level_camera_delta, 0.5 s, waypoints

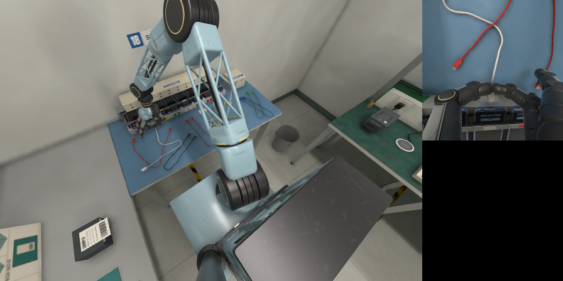R -364 776 593, -6 99 -12, -83 -12 -55, 0, tips 0 -12 158, 30 95 176, 0 8 161, -30 95 176. Base. Camera 1630, 0 85 53, 100 0 0

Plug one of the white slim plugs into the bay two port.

R491503511498500500500t500515490i500500500m500476483r500500500 B500500500
